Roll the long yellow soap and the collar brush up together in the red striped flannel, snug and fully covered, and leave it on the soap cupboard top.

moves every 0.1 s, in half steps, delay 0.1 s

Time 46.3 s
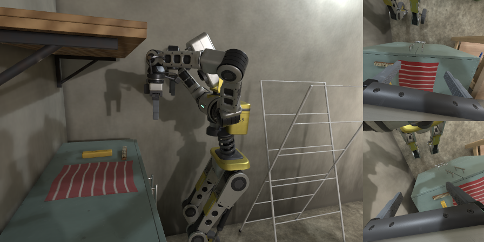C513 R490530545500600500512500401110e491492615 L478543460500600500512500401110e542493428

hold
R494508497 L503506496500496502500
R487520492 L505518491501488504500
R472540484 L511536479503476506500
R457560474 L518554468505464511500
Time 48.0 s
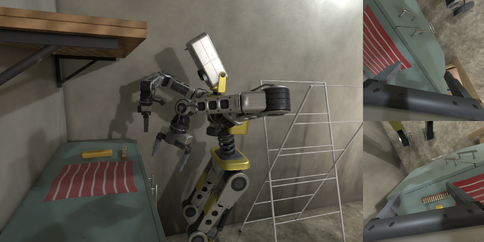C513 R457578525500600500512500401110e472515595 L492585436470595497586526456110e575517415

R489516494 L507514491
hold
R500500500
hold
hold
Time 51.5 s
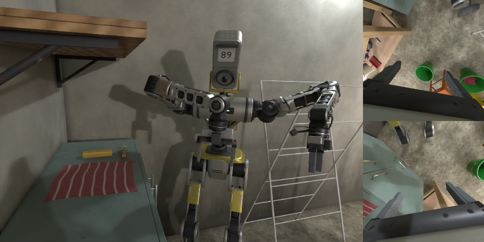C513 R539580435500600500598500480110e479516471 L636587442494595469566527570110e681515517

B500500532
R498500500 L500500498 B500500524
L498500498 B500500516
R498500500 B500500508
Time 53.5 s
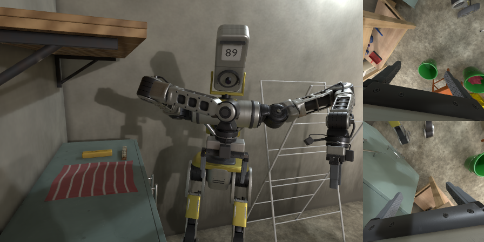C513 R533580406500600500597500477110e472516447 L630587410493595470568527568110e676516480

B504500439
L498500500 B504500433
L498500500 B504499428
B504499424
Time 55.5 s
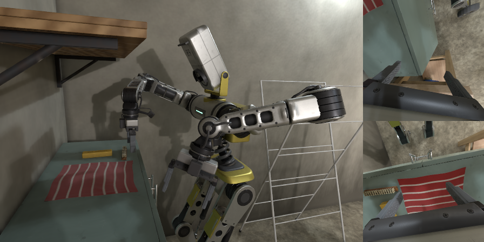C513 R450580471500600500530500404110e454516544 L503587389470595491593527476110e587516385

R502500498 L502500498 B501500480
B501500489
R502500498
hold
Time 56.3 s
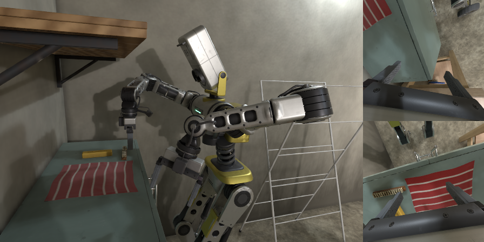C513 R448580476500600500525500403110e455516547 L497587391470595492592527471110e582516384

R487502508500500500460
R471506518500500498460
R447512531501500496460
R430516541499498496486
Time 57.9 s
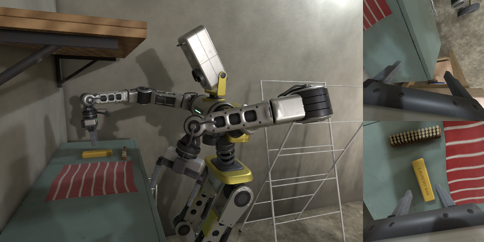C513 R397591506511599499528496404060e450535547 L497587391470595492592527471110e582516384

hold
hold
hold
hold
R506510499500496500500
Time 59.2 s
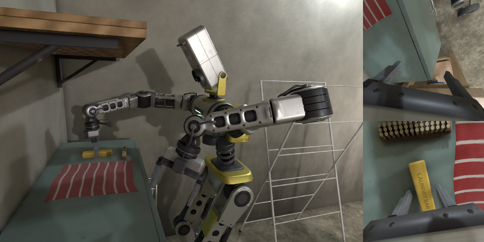C513 R400606506511599500534497406060e450541550 L497587391470595492592527471110e582516384

hold
hold
R500500500500500500460
R500500500500500500460
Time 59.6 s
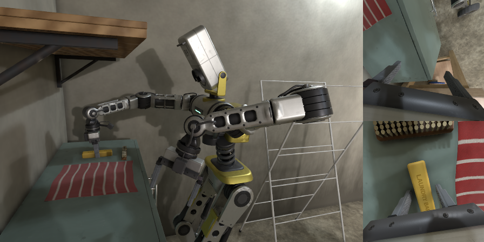C513 R400607506511599500534497406060e450541550 L497587391470595492592527471110e582516384

R500500500500500500460
R500500500500500500490
R500500500500500500490
R500500500500500500490
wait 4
R500484500 L489502505503494496460
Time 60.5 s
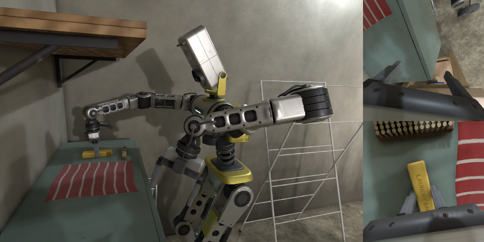C513 R400607506511599500534497406035e450541550 L497587391470595492592527471110e582516384

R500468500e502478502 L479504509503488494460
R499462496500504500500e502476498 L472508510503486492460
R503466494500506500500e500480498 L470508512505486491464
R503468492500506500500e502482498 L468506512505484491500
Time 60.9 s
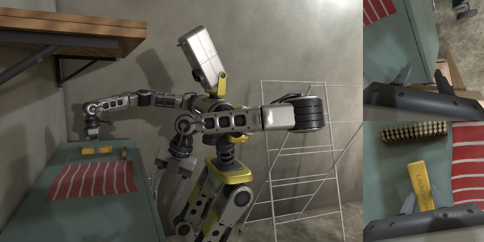C513 R401600505511599500532497405035e450537550 L491588394476597493596522481034e573525377

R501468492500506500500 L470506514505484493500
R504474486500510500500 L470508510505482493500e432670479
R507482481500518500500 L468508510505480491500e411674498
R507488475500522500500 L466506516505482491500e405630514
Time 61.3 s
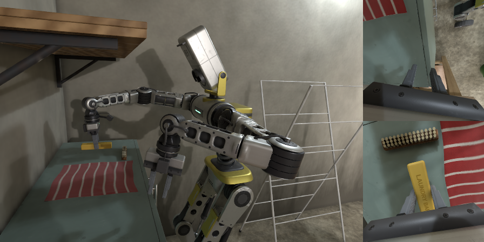C513 R401594502511599499523497403036e450534549 L485590396483598494598517495034e558556372

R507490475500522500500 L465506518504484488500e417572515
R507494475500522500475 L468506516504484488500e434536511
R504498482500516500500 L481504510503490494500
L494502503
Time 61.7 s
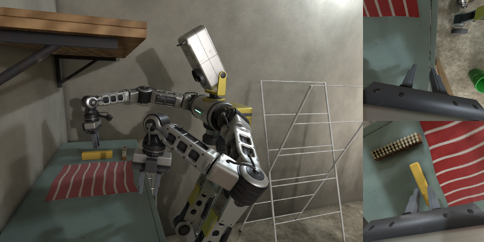C513 R403593497510599498509497400000e451533546 L479591399490599496599510506034e544566375

hold
R500500500500500500540 L500500500500500500500
R500500502500498500540
R499500504502494500540
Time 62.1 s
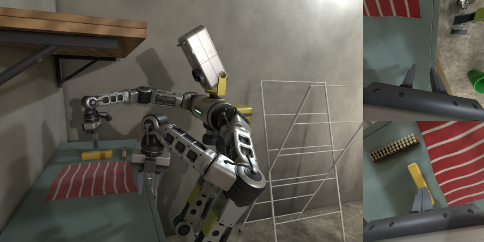C513 R403593497510599498509497400031e451533546 L479591399490599496599510506034e544566375

R499500506502490500529
R499502508502486500500
R499502510502484500500
R499502510504484501500
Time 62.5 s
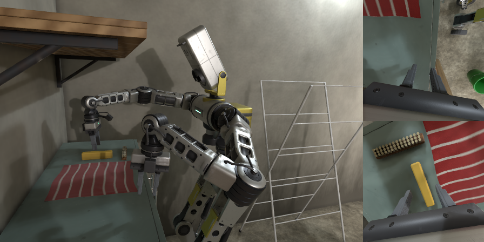C513 R403593499510599500518498402060e451533546 L479591399490599496599510506034e544566375

R499510510502486500500
R499520506502488500500
R499536506502492500500
R500544502
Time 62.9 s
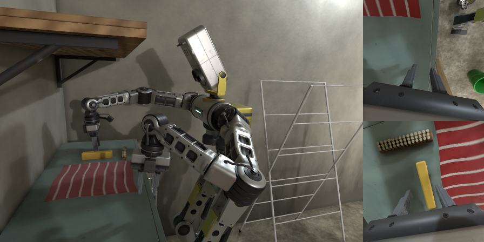C513 R402597500510599503527500404060e450535546 L479591399490599496599510506034e544566375

R499538504
R497520506
R496500514
R495486520
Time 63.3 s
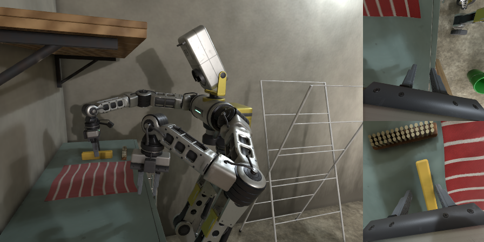C513 R402602502510599503527500404060e450538547 L479591399490599496599510506034e544566375

R493478525
R492480529
R492484529
R493488525
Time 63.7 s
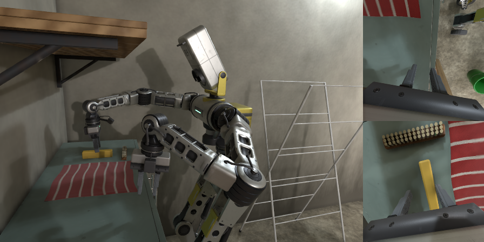C513 R400598508510599503527500404060e450536552 L479591399490599496599510506034e544566375

R495484509498500500500
R497476492496500497500
R498476482494500497500
R501482480
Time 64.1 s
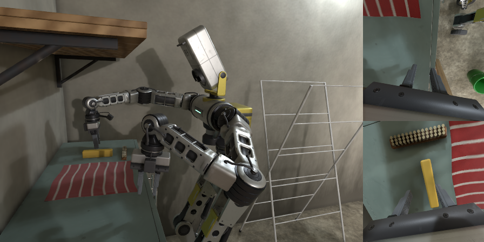C513 R400594507511599500527497404060e450534551 L479591399490599496599510506034e544566375

R500490488498500500500
hold
R500500500
hold
R500500500500500500490
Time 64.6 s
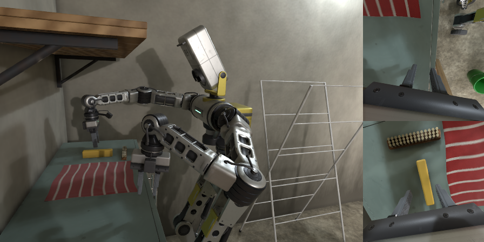C513 R400593506511599500527497404060e450534550 L479591399490599496599510506034e544566375

R503506496
R505516493500502500500
R507530491
R507538493
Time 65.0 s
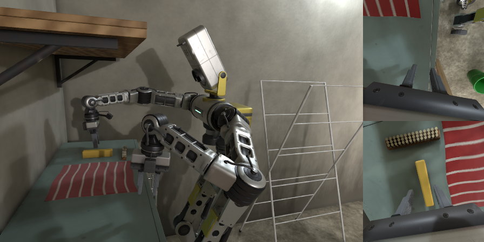C513 R400595505511599499526497403050e450535550 L479591399490599496599510506034e544566375

R506544497
R504544499
R504536501
R502526500
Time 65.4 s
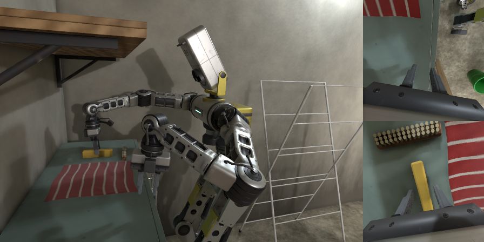C513 R402604504511599500526497403050e450540550 L479591399490599496599510506034e544566375

hold
R500504500
R500500500500500500460
R500500500500500500460
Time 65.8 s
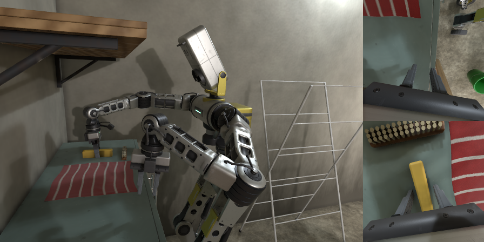C513 R402606504511599499526497403050e450541550 L479591399490599496599510506034e544566375

R500500500500500500460
R500500500500500500490
R500500500500500500490
R500500500500500500490
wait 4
R500484500
R502466498
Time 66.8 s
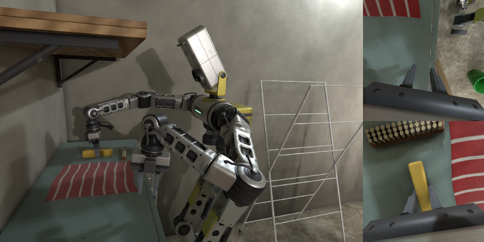C513 R402606504511599500526497403026e450540551 L479591399490599496599510506034e544566375

R503446492500506500500
R504438484500514500500
R508450469500526500500
R514470453500540500500e503478474
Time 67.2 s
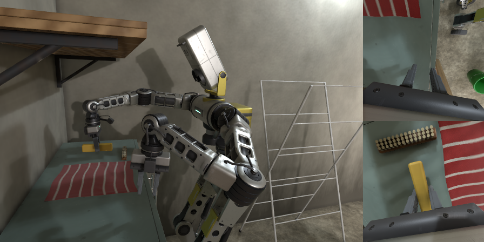C513 R402595502511599499519497402026e450535549 L479591399490599496599510506034e544566375

R516488440500552500500
R517496434500558500500
R519502430500558500500
R519502430500560502500
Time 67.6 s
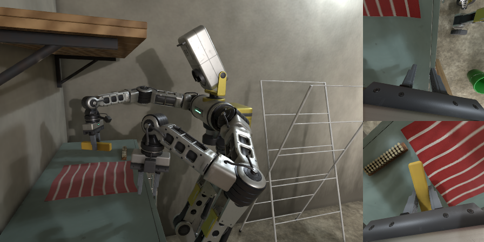C513 R406593489510599495481497402026e451533541 L479591399490599496599510506034e544566375

R519500432500560502500
R519500434498560500500
R519500432498560500500
R519502432500560500500
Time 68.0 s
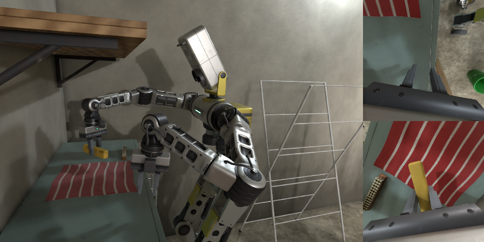C513 R410593474506599491441497420026e453533533 L479591399490599496599510506034e544566375

R517500432500560500500
R517500434500560500500
R516504438500556500500
R516510444500552502500
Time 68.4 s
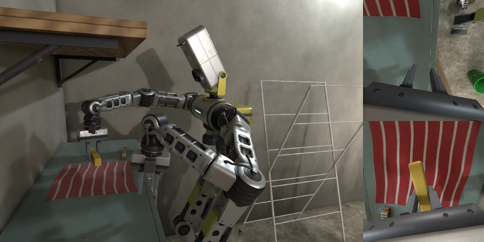C513 R414594460502599490412497453026e458535521 L479591399490599496599510506034e544566375

R512520457500538502500
R508532473500524500500
R504542488498512500500
R501546496
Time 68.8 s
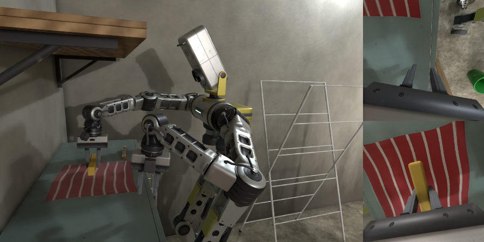C513 R416599452499599489403497476026e461539514 L479591399490599496599510506034e544566375

R498536500500500500500
R500524500500500500514
R500512500
hold
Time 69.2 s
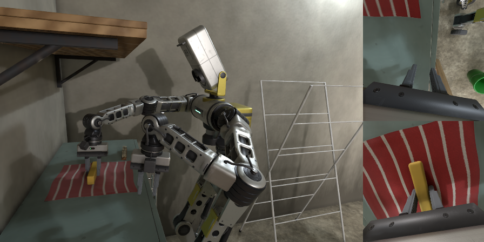C513 R416606452499599489403496477040e461542514 L479591399490599496599510506034e544566375

hold
hold
hold
R500484502
R501464506
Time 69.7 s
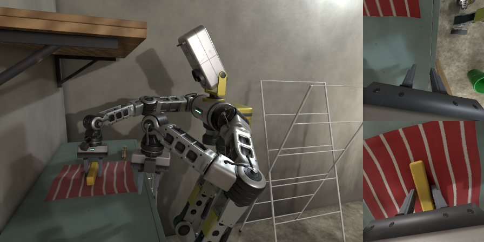C513 R416606452499599489403496477040e461542514 L479591399490599496599510506034e544566375

R502442516502500500500
R506434527502500500508
R513444550502500498500e477438570
R520466575504500499500e474438589
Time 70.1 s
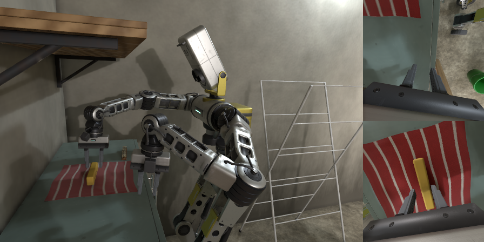C513 R417594456499599490403496476048e457531524 L479591399490599496599510506034e544566375

R525486596504502499500
R528498605504502499500
R530502609506502499500
R530502609506500499500
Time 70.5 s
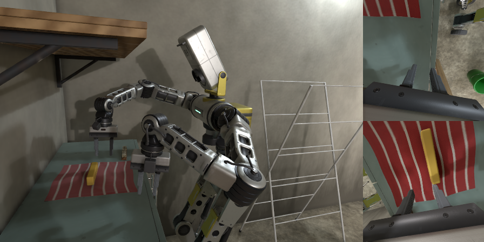C513 R423591477499600493403497477048e453521547 L479591399490599496599510506034e544566375

R532502609506500497500
R530504611508502497500e514478593
R528504605e521480588
R525504596506500499500
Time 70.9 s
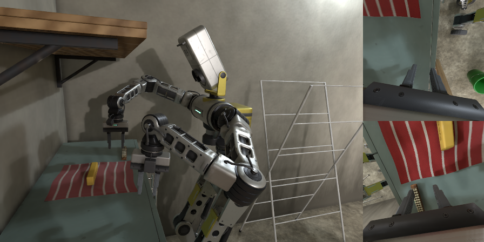C513 R429592500499600497402499478048e456517568 L479591399490599496599510506034e544566375

R520502573
R514500548504500499500
R507502525
L500500500
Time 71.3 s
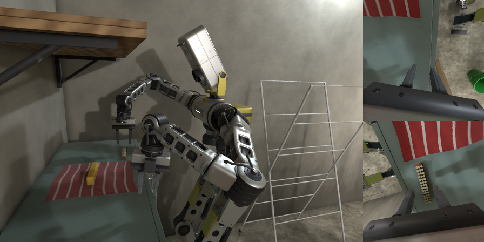C513 R433592513500600500402500478048e459516578 L479591399490599496599510506034e544566375

hold
hold
R498510498
R496524497
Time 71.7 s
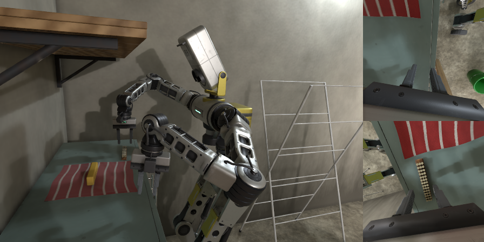C513 R433593514500600500402500478048e459517577 L479591399490599496599510506034e544566375

R496538499
R496548499
R496548499
R498544500
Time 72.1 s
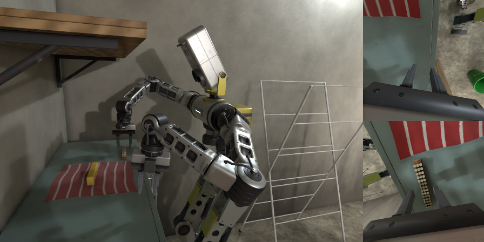C513 R432602514500600500402500478048e457521576 L479591399490599496599510506034e544566375

R500532500
R500522500
hold
hold
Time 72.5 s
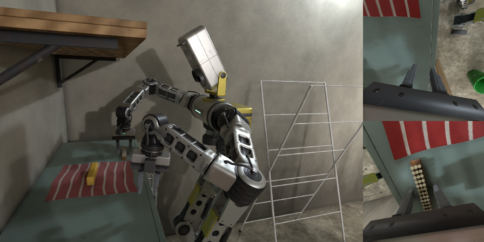C513 R432607514500600500402500478048e456523575 L479591399490599496599510506034e544566375

hold
R500500500500498500460
R500500500500498500460
R500500500500500500460
R500500500500500500490
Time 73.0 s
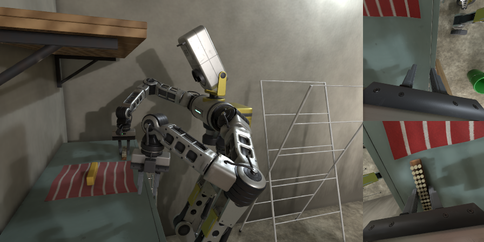C513 R432607514500600500403500478023e456523575 L479591399490599496599510506034e544566375

R500500500500500500490
R500500500500500500490
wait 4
R500484500
R500466498e506478499
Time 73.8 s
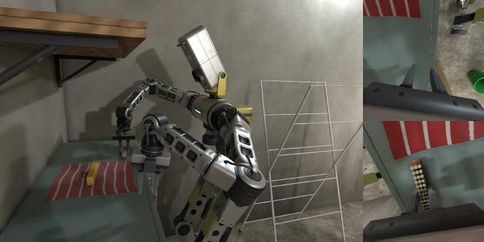C513 R432606514500600500403500478023e456523575 L479591399490599496599510506034e544566375

R499448490
R499440476
R497452449
R494470427
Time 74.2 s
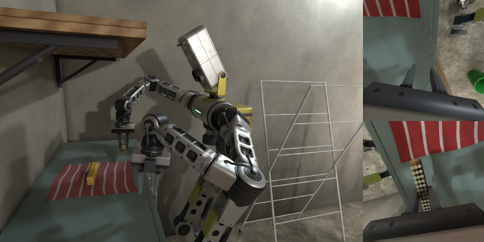C513 R432595508500600500403500478023e457518572 L479591399490599496599510506034e544566375

R492490408
R489498398
R492502394
R492502394
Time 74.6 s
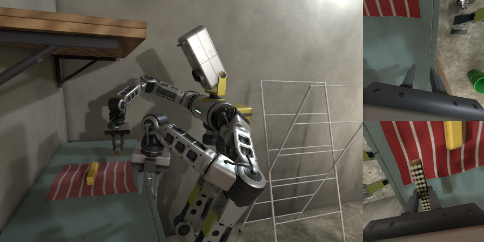C513 R430594487501600501403501478023e454520552 L479591399490599496599510506034e544566375

R492502396500498502500e506518398
R490504396e514522395
R491506400
R492510410
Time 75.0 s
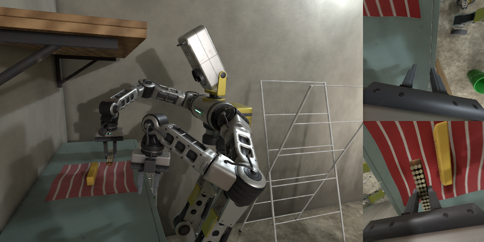C513 R428595465500600501403500477023e456525529 L479591399490599496599510506034e544566375

R493520432
R494532457
R496544481
R497546494
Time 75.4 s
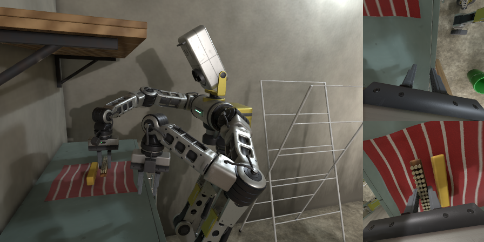C513 R427601455500600501403500477023e460533517 L479591399490599496599510506034e544566375

R498538500
R500526502498500500510
R500512502500500500509
R500504500500500500500
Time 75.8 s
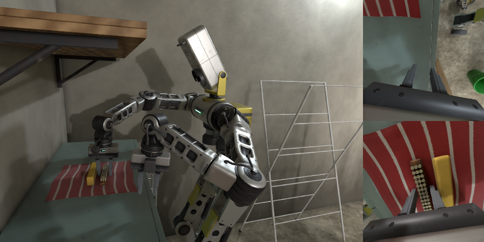C513 R427607455500600500403500477032e459537517 L479591399490599496599510506034e544566375

hold
hold
hold
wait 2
R498482502
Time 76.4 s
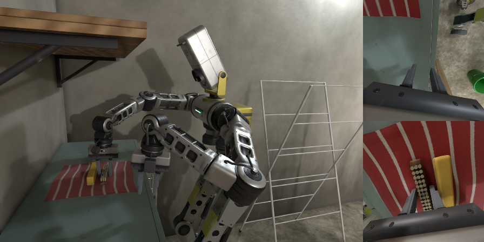C513 R427607454500600500403500477032e459537517 L479591399490599496599510506034e544566375

R500466502 L500500502
R508450513 L494502515500498500500e488500500
R519446527 L486508530500496498500e471500504
R532458551 L472512555503492496500e448500509
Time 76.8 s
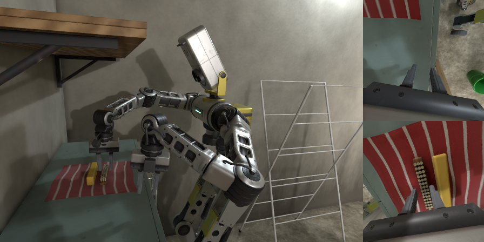C513 R429598457500600500403500477032e458530522 L477592402491599496599509507034e541566375

R545480571500500500503 L464518576503488494500e429498515
R553498584 L458520589503488492500e416496521
R557510588 L455520593505488493500e414488525
R557518588e497468584 L458520591505488493500e417484529
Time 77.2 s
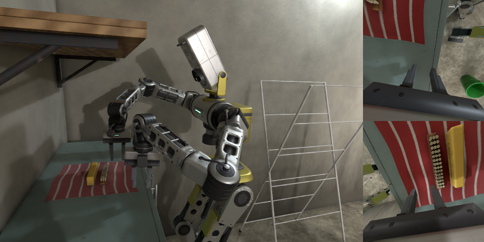C513 R439596474499600500403499477035e455520541 L469596420496600498599504516034e525565380

R554520582 L460520585505488495500e425480530
R540514562 L469516564503490496500e444480525
R527510540 L480510542502494498500e463482517
R513506520 L491504519e483488508
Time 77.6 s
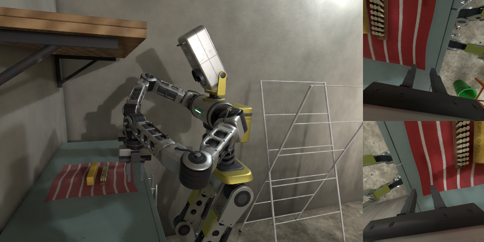C513 R448599487499600500403499477035e455516553 L462599434500600499597500523034e512561385

L497502506
L500500500500500500500
hold
L500500500
L500502500
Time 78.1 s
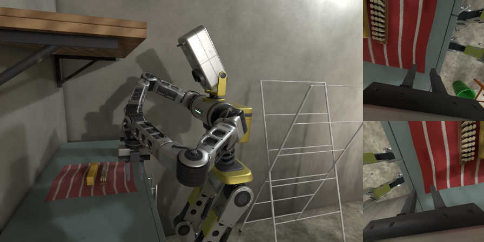C513 R449599488500600500403500477035e455516554 L462599435500600500597500523034e511561385

R498510500 L500512500
R496524499 L502522500
R496536499 L502534500
R496540499 L504540501
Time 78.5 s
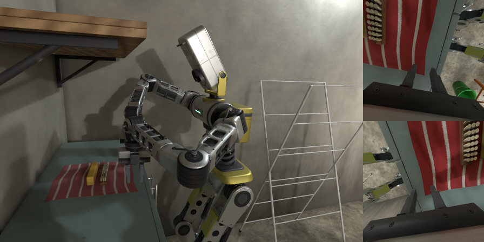C513 R448604488500600500403500477035e454518553 L462603435500600500597500523034e512563385

R498534500 L502534500
R500522500 L500522500
R500510500
hold
